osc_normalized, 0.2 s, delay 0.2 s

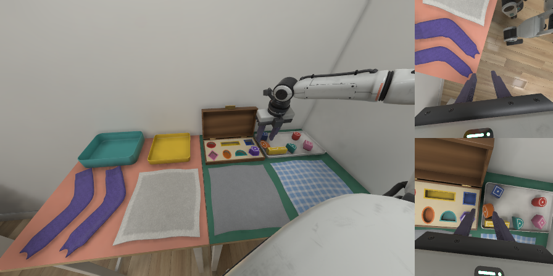R 435 -534 859, 16 -17 -97, -45 -89 8, 51. L 400 300 934, 0 0 -100, -100 0 0, 44. Base. Head -31 39. Camera 143 -44 1273, 66 -40 -64, -51 -86 0

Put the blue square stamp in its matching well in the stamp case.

[0.144, -0.165, -0.023, -0.040, -0.140, -0.177, 0.21, 0.000, 0.000, 0.000, 0.000, 0.000, 0.000, 0.31, 0.000, 0.000, 0.000, 0.000, 0.000]
